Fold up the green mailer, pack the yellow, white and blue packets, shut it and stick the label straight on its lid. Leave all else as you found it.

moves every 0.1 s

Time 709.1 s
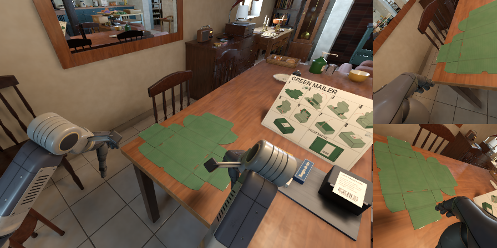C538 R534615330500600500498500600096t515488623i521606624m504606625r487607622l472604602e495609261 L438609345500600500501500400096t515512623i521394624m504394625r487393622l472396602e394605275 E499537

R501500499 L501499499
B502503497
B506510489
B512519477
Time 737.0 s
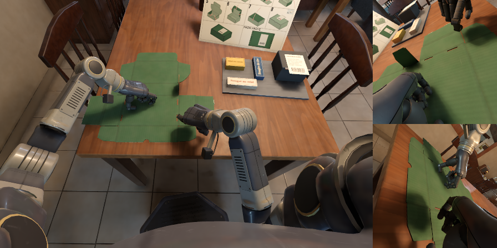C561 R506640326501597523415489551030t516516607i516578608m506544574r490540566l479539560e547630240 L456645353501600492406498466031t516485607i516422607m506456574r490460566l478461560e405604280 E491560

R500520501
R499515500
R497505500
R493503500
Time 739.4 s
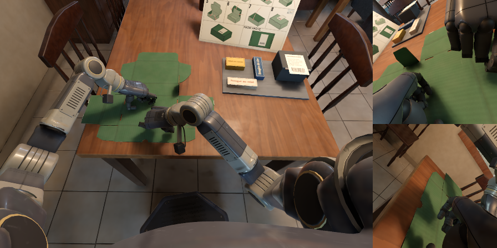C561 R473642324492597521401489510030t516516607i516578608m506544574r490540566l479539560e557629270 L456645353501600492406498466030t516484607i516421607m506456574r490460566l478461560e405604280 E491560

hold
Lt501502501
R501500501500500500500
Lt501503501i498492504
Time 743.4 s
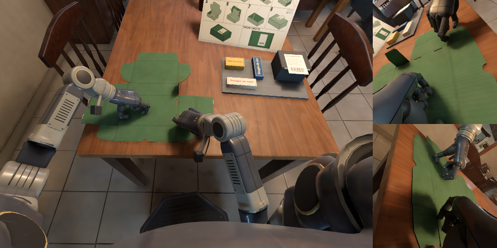C560 R502645326503597523415490552033t514513608i516578608m506544574r490540566l479539560e546630239 L449645343500600492405498468030t516484607i516423607m506456574r490460566l478461560e400607271 E491560

R494501500t504504498
R494500500 Li499496504
R494499500t505505498
R494497500
R494495500t505505497
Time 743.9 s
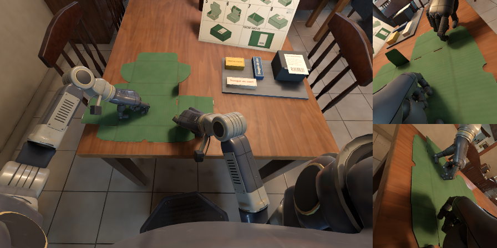C561 R502644326503597523415490552032t515514608i516578608m506544574r490540566l479539560e546630239 L449645343500600492405498468030t516484607i516423607m506456574r490460566l478461560e400607271 E491560

R493494500 Lt499501500i498495504
R492493500t504505496
R491492500t504506496
Rt503506496 Li498494504
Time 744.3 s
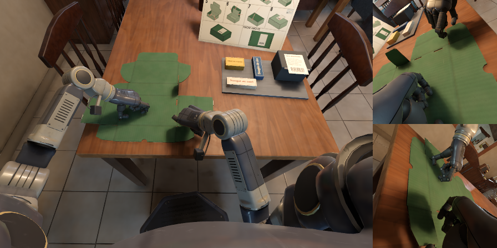C560 R502641327503597523415490552031t517515608i516578608m506544574r490540566l479539560e547631241 L449645343500600492405498468030t516484607i516423607m506456574r490460566l478461560e400607271 E491560

hold
L500516498i498493504
Rt502505496
R491498500 Lt500501500
R486489500t502505495 Li498492504
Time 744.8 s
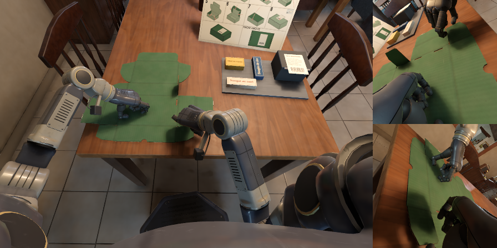C560 R501641326503597523415490552031t516515608i516578608m506544574r490540566l479539560e547631242 L449645343500600492405498468030t515484607i516423607m506456574r490460566l478461560e400607271 E491560

R479480501
R469480501500498501500t502503497 Lt501501500
R460487501499495501500 Li498491504
R457500500499489501500t503500498e514495546
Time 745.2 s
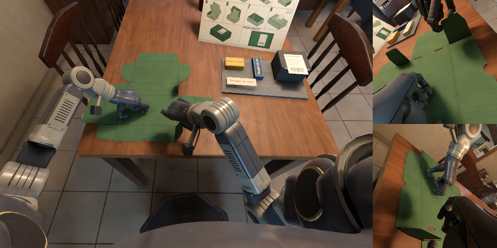C560 R490632326501597523413490548025t517521605i516578608m506544574r490540566l479539560e554631261 L449645343500600492405498468030t515484607i516423607m506456574r490460566l478461560e400607271 E491560

R462506500500485501500t501497499e508494534 L500516498498501501500
R469510497500482501500t500496500 Li498491505
R473515497500481501500t499495500 Lt501502501
R479522498500482501500t499495500
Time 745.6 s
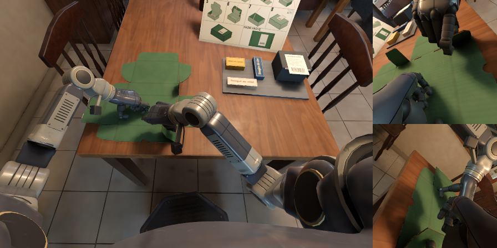C561 R477635325496597522404490528027t518519606i516578608m506544574r490540566l479539560e558629272 L449645343501600492405498468029t516484607i516422607m506456574r490460566l478461560e400607271 E491560

R484526498500485501500
R492518499500491501500t499496499 Li498490505
L501516498
R500503501500500500500t499497499
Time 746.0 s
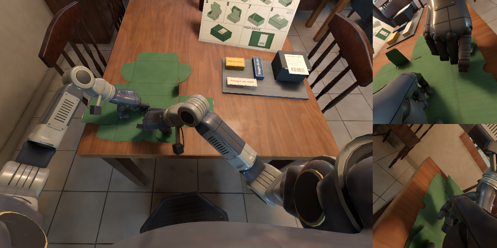C561 R472643324491597521401489510029t517517607i516578608m506544574r490540566l479539560e558629273 L449645343501600492405498468030t516484607i516422607m506456574r490460566l478461560e400607271 E491560

Rt499496499
R501501501500502500500
R504489503500507500500 Lt502503501
R509476504500513500500t500497499 Li498489505
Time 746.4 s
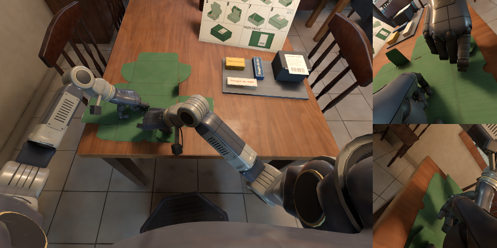C561 R472641325493597522402489514031t516515607i516578608m506544574r490540566l479539560e558629273 L449645343501600492405498468030t516484607i516422607m506456574r490460566l478461560e401607271 E491560

R517474504500517500500
R524478503500518500500t500499499
R526476503500517500500t500501500 Lt501503500
R522474504499513500500
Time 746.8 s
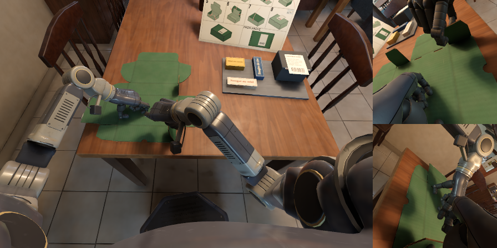C561 R480631326497597523407489536032t516514607i516578608m506544574r490540566l479539560e557629271 L449645343500600492405498469030t516484607i516422607m506456574r490460566l478461560e401607271 E491560

R512479510494506499500 Li497488504
R500488516488500499500 L500513498i497488505
R493495521485496499500 L497499497500499501500
R491500522484495499500 L492485497503498501500i497487505
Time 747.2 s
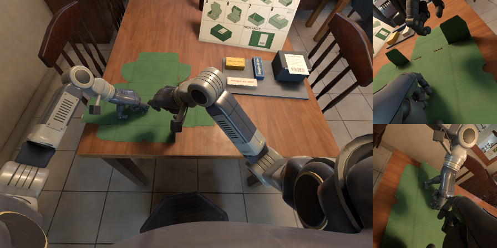C561 R484624330499599511410495543031t515515607i516578608m506544574r490540566l479539560e558623287 L449645343500600492405498469031t516485607i516422608m506456574r490460566l478461560e400607270 E491560

R487504522485496500500 L487479496508495501500t500499500i498491502
R481508522489497501500 L483478493513493500500i501505498
R473515523494498501500 L481481492515492500500i502510496e495509468
R468523523 L479484493514492500500i502510496
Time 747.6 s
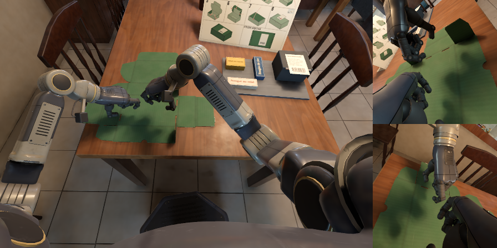C561 R475628340500599490407504538031t515515607i516578608m506544574r490540566l479539560e553616299 L442636340500600509409504459034t517485607i515416610m506456574r490460566l478461560e398610258 E491560

R473535519 L477489491512494500500t499500500
R482543512e494503497 L475493487509495500500
R492536505 L471500479505497500500
R499523500 L468507474
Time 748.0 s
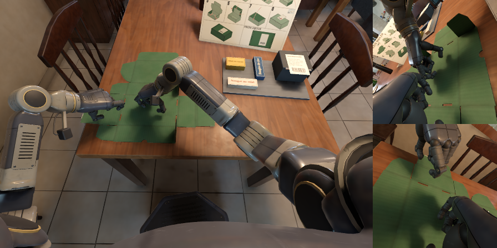C561 R466643346500599489407504538031t515515607i516578608m506544574r490540566l479539560e550615300 L430633335499597523412511453031t516485607i516422607m506456574r490460566l478461560e400616244 E491560

R501517498 L473516476
R502516499 L480522483
R502516499 L489516491
hold
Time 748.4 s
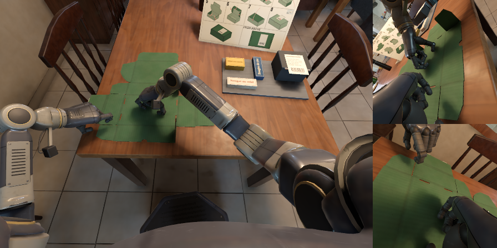C560 R466645348499600491408502538030t516516607i516578607m506544574r490540566l479539560e549616300 L420640328500597524412511454031t516485607i516422607m506456574r490460566l478461560e404619237 E491560

L500502502
hold
Ri499501501
hold
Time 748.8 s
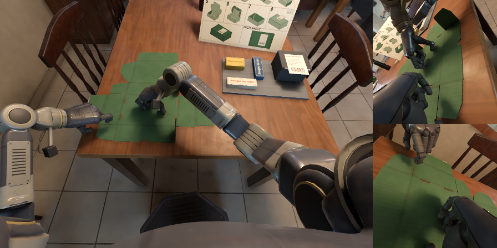C561 R466645348499600491408503538030t516516607i516578607m506544574r490540566l479539560e549616300 L420640328499597523412511454031t516485607i516422607m506456574r490460566l478461560e404619237 E491560

L499506501
Ri499501502 L498516502500501500500
L499518502e503502497
L501510501
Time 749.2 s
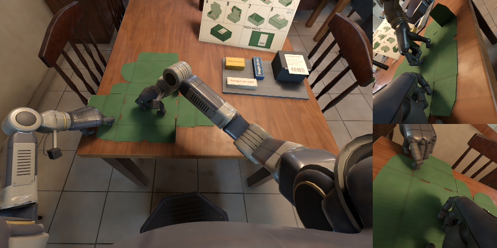C561 R466645348499600491407503538030t516516607i516578607m506544574r490540566l479539560e549616300 L420645329500597523412511454031t516485607i516422607m506456574r490460566l478461560e405620237 E491560

L504503501
Rt499499500 L508503501t501500500
Ri499502502 L510502501
L508502500
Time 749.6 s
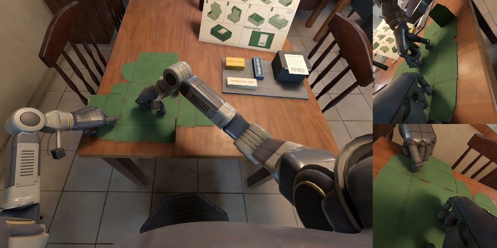C561 R466645348499600491408502538030t516515607i516577607m506544574r490540566l479539560e549616300 L422645329499597524412510454031t514485607i516422607m506456574r490460566l478461560e406620237 E491560

L507502500
L506501501t503499499
L505500501t504498499
Ri499503503 L505499501
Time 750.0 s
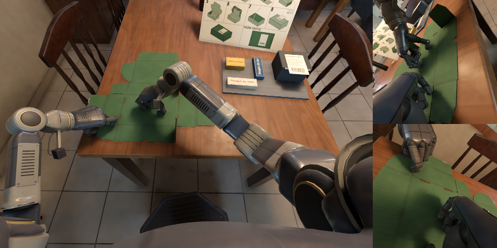C561 R466645348499600491408502538030t516515607i516577607m506544574r490540566l479539560e549616300 L423645329499597523412510454032t514486608i516422607m506456574r490460566l478461560e406620237 E491560

L505497500t505497499
Ri499504503 L506494500
Rt499500500 L508489500t505496498
L511481500
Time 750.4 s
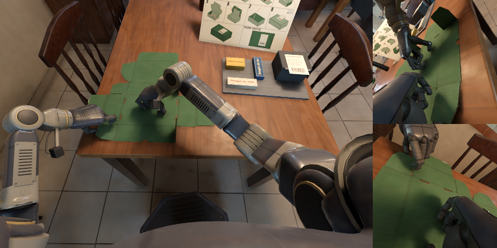C561 R466645348499600491408502538030t516515607i516577607m506544574r490540566l479539560e550616300 L423642329499597524412510454032t514486608i516422607m506456574r490460566l478461560e405620237 E491560

Ri499505502 L517477500
Rt499501500 L525477499t505495497
Ri498506502 L531483499499502499500
Ri498506503 L538492498499507499500t505497498
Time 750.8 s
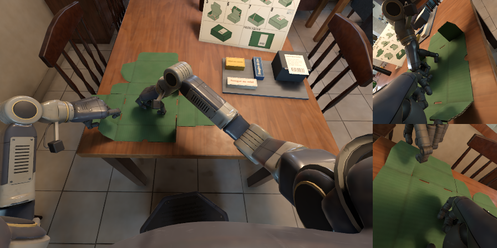C560 R466645348499600491408502538030t516516607i516578607m506544574r490540566l479539560e549616300 L432631328499597523411510456028t515482606i516422607m506456574r490460566l478461560e402618241 E491560

L541503498499512499500e501500509
L534507499500515499500
L527509497500517499500t500501499
L524514496500517499500t499502500
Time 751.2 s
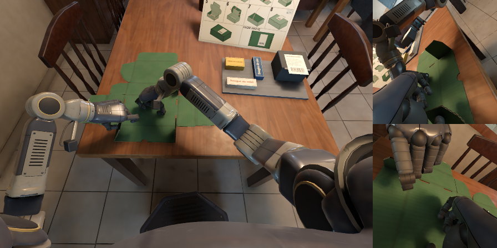C561 R465645348498600491407502538030t516516607i516578607m506544574r490540566l479539560e549616299 L446635326505597522403510479027t519481606i516422607m506456574r490460566l478461560e402618245 E491560

L520520496500516500500t499503500
Rt499499501 L516525497500514500500t498503500
L510521498500510499500t498503500
Ri498506503 L504510500t498503500
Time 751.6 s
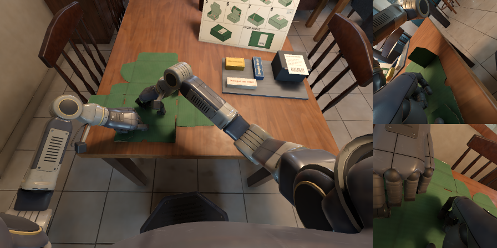C561 R465645348498600491407502538030t516516607i516578607m506544574r490540566l479539560e549616299 L452643325509597521401510496029t518483606i516422607m506456574r490460566l478461560e404619247 E491560

L500504501500501500500t498503500
hold
hold
L499495503500497500500t500495500i501505500
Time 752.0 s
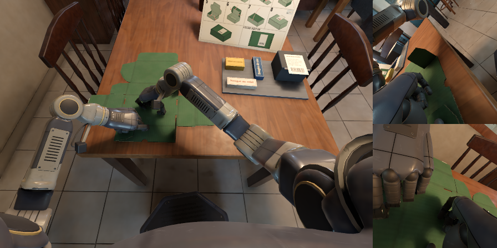C560 R465645348498600491408502538030t516516607i516578607m506544574r490540566l479539560e549616299 L453643325509597521401510497030t516484607i516422607m506456574r490460566l478461560e404619248 E491560

L498487504500494500500
L494482503500491499500i500505500
Rt499498500 L489483503500489499500t500497500i500505500e496498495
L485486503500488500500i500505500e495498494
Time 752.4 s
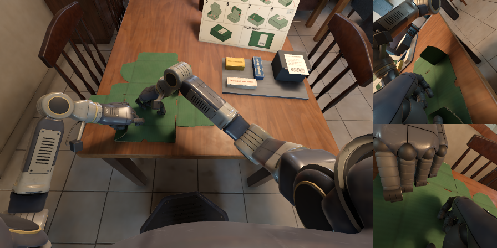C561 R465645348498600491407502538030t516516607i516578607m506544574r490540566l479539560e549616299 L449635326506597522402510483021t516478607i517429607m506456574r490460566l478461560e403618247 E491560

L484488503500489500500t500498500i500505500
Ri498507503 L484491503500490500500i501505500
L484495503500492500500t501497499i501505500
L483499498499499501500t501496500i501505500
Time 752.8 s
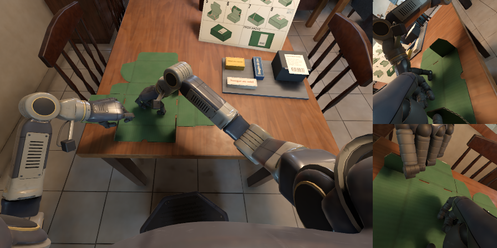C561 R465645348498600491408502538030t516516607i516578607m506544574r490540566l479539560e549616299 L442632327503597523405510470015t517476606i518435608m506456574r490460566l478461560e402618244 E491560

L482502493497506503500t501496500i500505500
Rt500498501i498508503 L485503493497508503500t500496500i500505500
L491503495498506502500t500497500i500505500
L494503497499505502500t500497500i500505500
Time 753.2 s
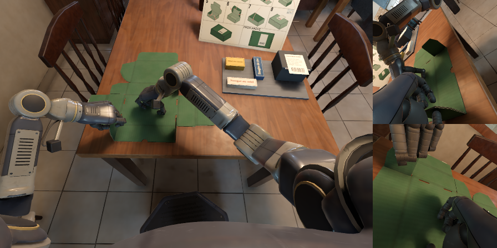C561 R465645348498600491407502538030t516515607i516578607m506544574r490540566l479539560e549616299 L437633324502598520402506479008t517471606i518440608m506456574r490460566l478461560e399615244 E491560

L495503498499504501500t500496500i500505500
L496502498499503501500t500496500i500505500
L496501498499503501500t501496500i501505500
L497502498499503501500t500500499i500501499
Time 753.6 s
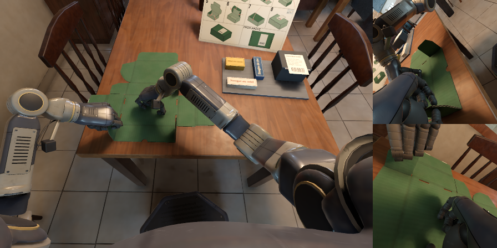C561 R465645348498600491407502538030t516515607i516578607m506544574r490540566l479539560e549616299 L435633322501598518401504485000t517467607i519447608m506456574r490460566l478461560e397614244 E491560

L498502499499502501500t501497498i501502498m500500499r500500499l500500499
Ri498509503 L498502499t501493496i501505496m500500497r500500497l501500497
L498501499499501500500t502489494i502509494
Lm500500497r500500497l501499497
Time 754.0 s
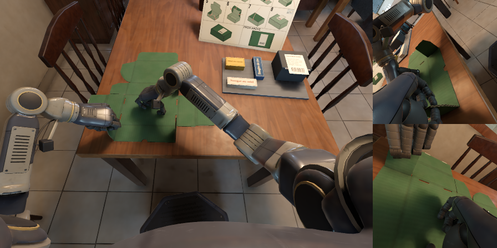C561 R465645348498600491407502538031t516515607i516578607m506544574r490540566l479539560e549616299 L434634322500599517401503487000t517465605i520450605m506456571r490460564l479461557e397614245 E491560

Rt499499500 Lt502488494i502509496m500500497r500500497l501500497
Lm500500497r500500497l500500498
L500500501m500500497r500500497l500500498
L500499503m500500497r500500497l500500498
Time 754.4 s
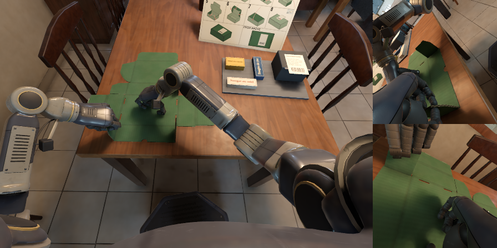C561 R465645348498600491407501538031t516516607i516579607m506544574r490540566l479539560e549616299 L434633322501599517401503487000t517465606i520450606m506456568r490460561l479460555e396613245 E491560

L499497507m500500497l500499498
L499494513m500500497r500499497l500499498
L500493517
L500494520i502509494m500499497l500499498
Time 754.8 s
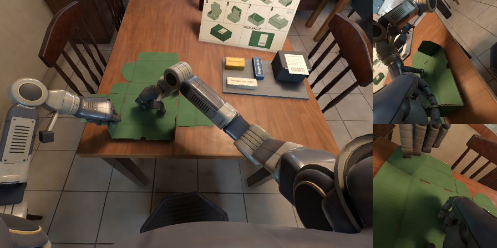C561 R465645348498600491408501538031t516516607i516579607m506544574r490540566l479539560e549616299 L434631327501599517401503487000t517465606i520450606m506455564r490459557l478459552e395611250 E491560

Rt499498501 L500495521r499499499e493489517
L500498522e495489517
L501501523e498492517
L501504522r500498499e500494516
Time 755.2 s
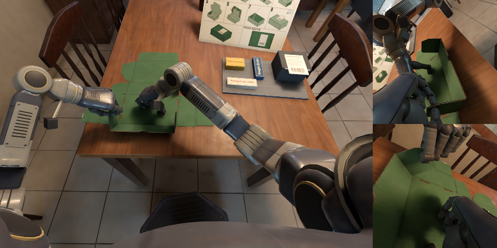C561 R465645348498600491408501538031t516516607i516579607m506544574r490540566l479539560e549616299 L435630336501599517401503487000t517464605i520450606m506454562r490458556l478459551e393607258 E491560

Ri498507504 L500507521e501495514
L500510521e502496513
L501512520
L501514518
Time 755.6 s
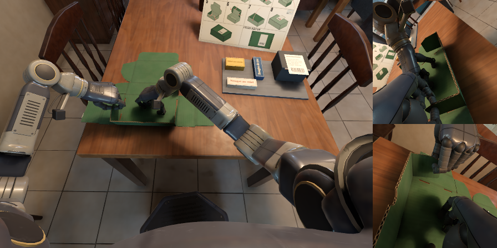C561 R465645348498600492408501538031t516516607i516579608m506544574r490540566l479539560e549616299 L435633344501599517401503487000t516464605i520450606m506454562r490457556l478459551e393605264 E491560

Ri498507503 L501515515
L500511509
Lt503489495
hold
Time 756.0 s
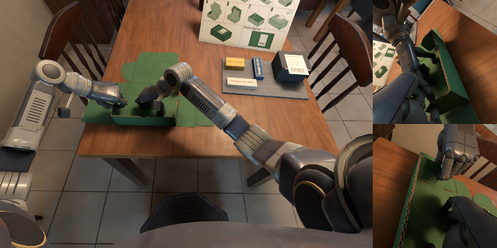C561 R465645348498600491408501538031t516516607i516579608m506544574r490540566l479539560e549616299 L435636347501599517401503487000t516464605i520450606m506454562r490457556l478459551e395604266 E491560

Ri498506503
L501502501t502492497i501507495
L501501501t501497499i501503498
Rt498498501 L501499501t500501500i500499500
L500497500t500503500i499498500
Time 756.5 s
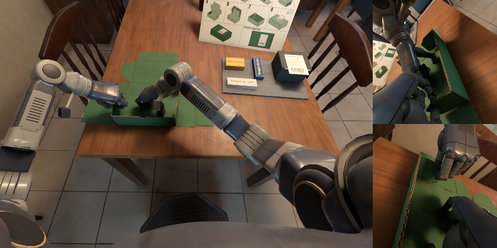C561 R465645348498600491408501538031t516516607i516579608m506544574r490540566l479539560e549616299 L435636347501599517401503487000t517464605i521450606m506454562r490457556l478459551e395604266 E491560

L499495503t500504500i499497500
L496488513t499505500i499495500
Rt497498501 L493483525501499500500t499511501i497484501m500501505r500502504l500500503
L488490532502493499500t499518505i497477501m500501506r500501504l500501503
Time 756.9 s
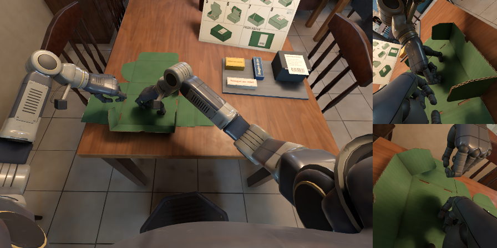C561 R465645348498600491408501538031t516516607i516579608m506544574r490540566l479539560e549616299 L433631352500598518401503486008t516472605i519442607m506455563r490457557l478459551e394600271 E491560

Ri499506503 L484500533502487497500t499514504i497480501m500500506r500502507l501502506
L482505533503484497500t499507500m500500506r500501504l500501503e502496508
L483507534503484498500m500501505r500500503e502495509
L484508533503485498500t501500498m500501504r500500502l500500502
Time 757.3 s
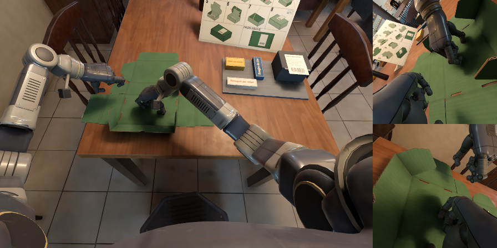C561 R465645348498600491408501538031t516515607i516579608m506544574r490540566l479539560e549616299 L426632367500598521407508465031t515485608i516422608m506456572r490459563l478460556e396597277 E491560

L486511533503487498500r500500502
L490518531t501500500m500500501r500500502
L495523526501498500500r500500502l501500501
L499516515l501500501
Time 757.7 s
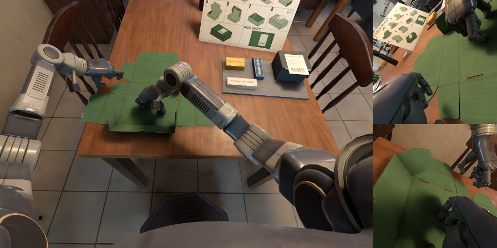C561 R465645348498600491408501538031t516515607i516578608m506544574r490540566l479539560e549616299 L422639381500597523412511455030t516485607i516422608m506456574r490459565l478460558e401595284 E491560

L500506505r500501501
Ll500500501
hold
hold
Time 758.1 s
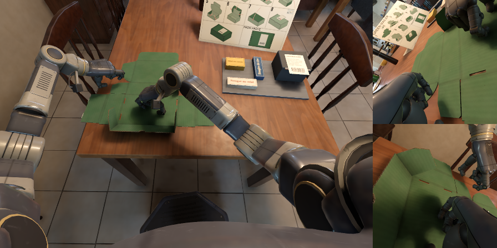C561 R465645348498600491408501539031t516515607i516579608m506544574r490540566l479539560e549616299 L422640382500597523412511454030t516485607i516422608m506456574r490460566l479461559e401595285 E491560

hold
L500501501
L500502501
Ri499506502
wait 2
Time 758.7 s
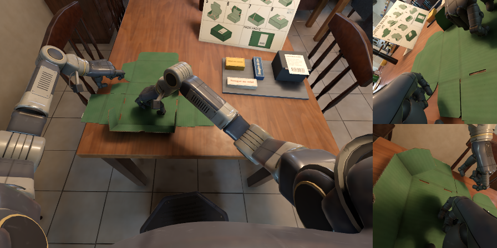C561 R465645348498600491408501538031t516516607i516579608m506544574r490540566l479539560e549616299 L422640382500597523412511455030t516485607i516422608m506456574r490460566l479461559e402595285 E491560

Rt497498501 L500511500
L500520500
L501515500
Ri499505503 L503505500
